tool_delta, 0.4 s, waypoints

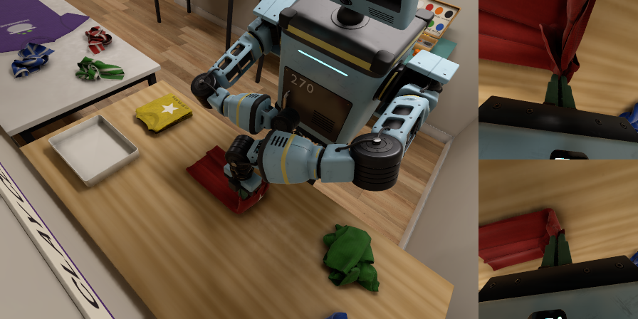R 180 715 523, -4 98 -20, 73 -10 -67, 3. L 82 717 432, 13 99 -1, 73 -10 -68, 4. Base. Camera 844, 8 78 62, 100 -10 0

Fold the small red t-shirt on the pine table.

R489468468500500500497 L504468467500500500502 B500500500
